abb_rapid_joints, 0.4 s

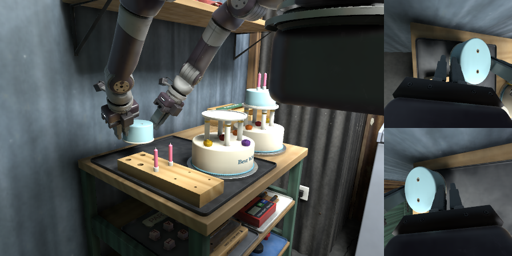R joints -1 77 8 57 -107 -18 -72, 683 -106 102, 49 31 -81, 18 -95 -26, 14. L joints -10 81 1 60 -101 -13 -69, 681 28 101, 51 -32 -80, -16 -95 27, 13. Torso joints 903. Base. Camera -9 472 323, 64 -72 -25, -75 -67 2
T_ROB_R: MoveAbsJ [-1.5,77.3,8.2,56.9,-107.0,-18.4,-71.7], vmax, fine, tool0;
T_ROB_R: g_MoveTo 13.7;
T_ROB_L: MoveAbsJ [-10.1,81.4,1.0,60.2,-101.0,-13.2,-69.4], vmax, fine, tool0;
T_ROB_L: g_MoveTo 13.2;
Set_torso [903.0];
Set_base [0.0,0.0,0.0];

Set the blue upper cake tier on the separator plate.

T_ROB_R: MoveAbsJ [-1.7,49.4,33.4,66.2,-80.2,-15.1,-94.4], vmax, fine, tool0;
T_ROB_R: g_MoveTo 14.6;
T_ROB_L: MoveAbsJ [-10.8,63.1,12.0,71.3,-89.9,-16.0,-85.0], vmax, fine, tool0;
T_ROB_L: g_MoveTo 14.2;
Set_base [0.0,0.2,0.0];
